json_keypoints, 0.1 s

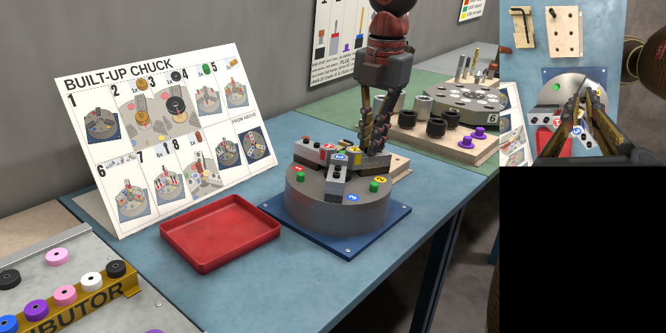R 438 167 150, 0 0 -100, -97 -24 0, 12. Camera -93 780 507, 75 -47 -47, -53 -85 1
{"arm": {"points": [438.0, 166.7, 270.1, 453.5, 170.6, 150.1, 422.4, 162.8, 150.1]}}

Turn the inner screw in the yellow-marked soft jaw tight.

{"arm": {"points": [434.3, 166.0, 270.4, 447.8, 162.0, 150.4, 420.6, 169.8, 150.4]}}
